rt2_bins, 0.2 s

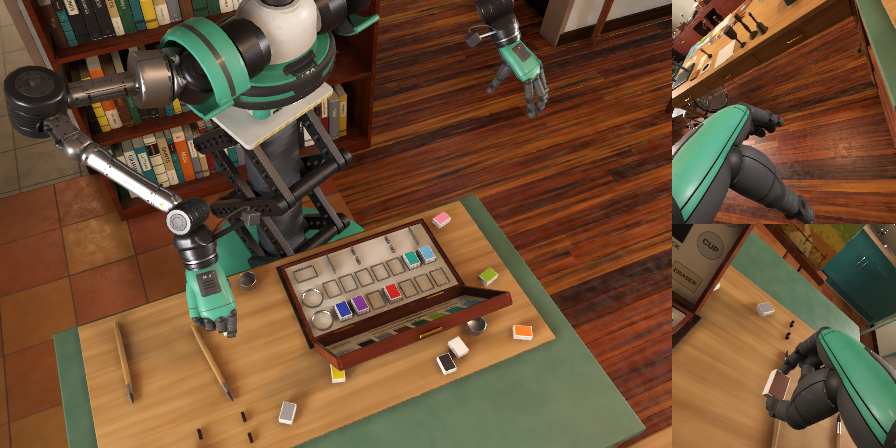R 393 -473 95, 0 -1 -100, 90 -43 0, 17, tips 15 23 124, 15 67 125, 7 44 63, -10 41 57, -22 40 52. L 448 342 148, 1 0 -100, -100 -1 -1, 96, tips 15 12 123, 21 -106 124, 4 -106 125, -13 -107 122, -28 -104 102. Base. Camera 903 -722 1075, -42 44 -79, 72 69 0

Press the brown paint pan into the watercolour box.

0 139 165 128 130 128 129 248 128 128 128 128 128 128 128 128 128 128 128 128 128 128 128 128 128 128 128 128 128 0 128 128 128 128 128 128 128 128 128 128 128 128 128 128 128 128 128 128
